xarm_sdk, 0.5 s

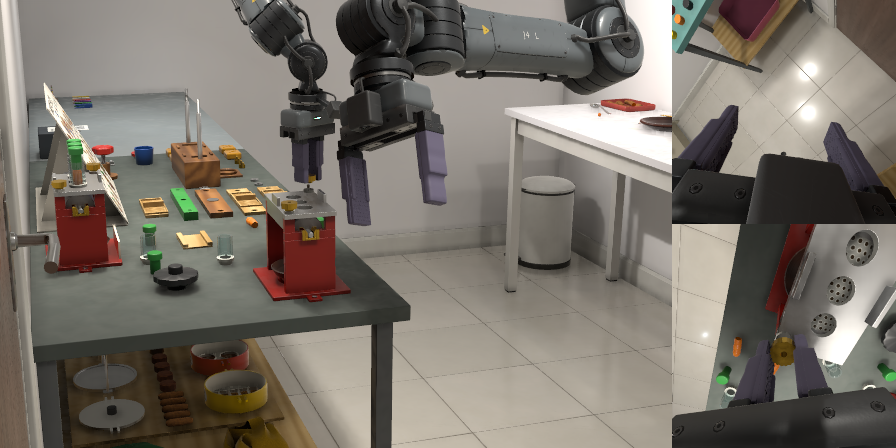R 205 -220 183, 0 0 -100, 97 24 0, 24. L 527 493 327, 18 44 -88, 29 -88 -37, 94. Base. Camera 1136 1326 593, -52 -81 -27, -84 54 0
right.set_servo_cartesian([204.6, -220.5, 183.4, 179.7, 0.1, 103.9])
right.set_gripper_position(217)
left.set_servo_cartesian([527.1, 492.9, 327.2, -157.0, -16.5, 11.6])
left.set_gripper_position(850)
base.move(0.0, 0.0, 0.0)

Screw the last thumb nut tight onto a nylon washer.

right.set_servo_cartesian([205.0, -219.6, 174.7, 179.7, 0.1, 103.9])
right.set_gripper_position(9)
left.set_servo_cartesian([527.3, 492.7, 327.3, -157.0, -16.5, 11.6])
